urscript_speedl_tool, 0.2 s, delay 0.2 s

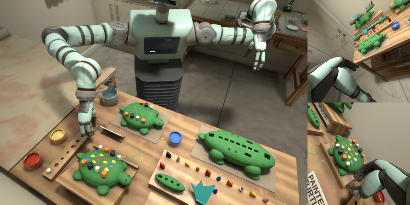R -214 524 342, -1 100 -3, -14 -3 -99, 21, tips 13 23 105, 20 56 105, 5 56 105. L 425 425 626, 0 100 0, -7 0 100, 81, tips 13 10 103, 18 -89 104, 3 -90 105. Base. Camera 632, 1 74 67, 100 -2 0

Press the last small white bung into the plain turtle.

speedl(in_tool([-0.164, 0.179, 0.034, -0.03, -0.02, -0.04]), a=5) # right
rq_move(189) # right
set_thumb([0.000, 0.000, 0.000]) # right
set_index([0.000, 0.000, 0.000]) # right
set_middle([0.000, 0.000, 0.000]) # right
speedl(in_tool([0.002, 0.001, -0.001, 0.00, 0.00, 0.00]), a=5) # left
rq_move(0) # left
set_thumb([0.000, 0.000, 0.000]) # left
set_index([0.000, 0.000, 0.000]) # left
set_middle([0.000, 0.000, 0.000]) # left
set_base([0.000, 0.000, 0.00])
